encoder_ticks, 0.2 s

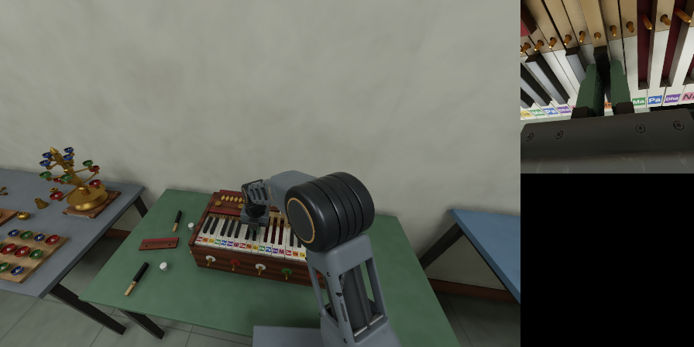R joints -27 28 104 0 47 34, 463 208 185, 0 0 -100, -12 -99 0, 11. Torso joints 472. Base. Camera 26 171 792, 78 4 -62, 5 -100 0
1737,2371,3235,2047,2583,2438,11,472,0,0,2048

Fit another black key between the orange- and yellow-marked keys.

1736,2378,3237,2047,2573,2438,0,472,0,0,2048
